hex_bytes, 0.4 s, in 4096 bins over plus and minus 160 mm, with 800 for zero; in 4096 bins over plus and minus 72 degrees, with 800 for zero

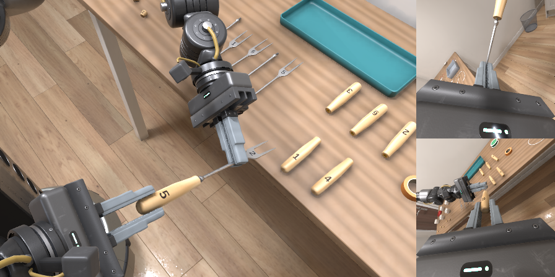R -98 438 189, 65 48 59, 39 46 -80, 19. L 16 522 300, 25 29 -93, -63 77 7, 4. Camera 664, -5 84 54, 100 5 0

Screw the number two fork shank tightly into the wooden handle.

7FF8057F67FE80190AFFF7FF7FC7FB8487FC817FFF
